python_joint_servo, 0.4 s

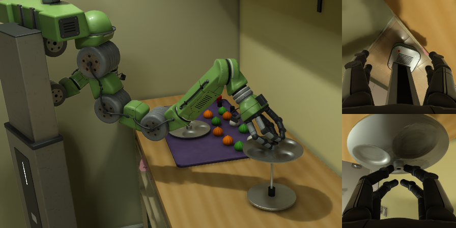R joints 60 12 49 75 130 116 64, 340 -742 1057, 15 -66 -73, 97 22 0, 18, tips 18 -17 146, 18 17 146, -18 10 144, -18 -9 144. L joints -1 -58 89 85 111 158 -140, 344 192 901, 0 0 -100, 31 -95 0, 126, tips 18 74 147, 18 -74 147, -18 -74 147, -18 74 147. Torso joints 677. Base. Camera -632 -1531 1663, 55 74 -38, 78 -62 -6
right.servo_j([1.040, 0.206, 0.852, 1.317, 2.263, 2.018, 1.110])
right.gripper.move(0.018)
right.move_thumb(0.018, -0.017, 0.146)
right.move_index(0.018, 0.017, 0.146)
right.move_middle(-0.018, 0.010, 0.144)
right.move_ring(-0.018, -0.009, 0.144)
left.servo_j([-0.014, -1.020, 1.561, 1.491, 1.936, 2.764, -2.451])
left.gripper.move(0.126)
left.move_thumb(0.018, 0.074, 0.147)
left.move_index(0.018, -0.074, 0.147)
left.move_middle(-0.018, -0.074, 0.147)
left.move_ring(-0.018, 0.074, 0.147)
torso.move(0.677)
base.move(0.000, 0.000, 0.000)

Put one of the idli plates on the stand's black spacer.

right.servo_j([1.040, 0.137, 0.725, 1.372, 2.361, 1.823, 1.237])
right.gripper.move(0.003)
right.move_thumb(0.018, -0.012, 0.144)
right.move_index(0.018, 0.009, 0.143)
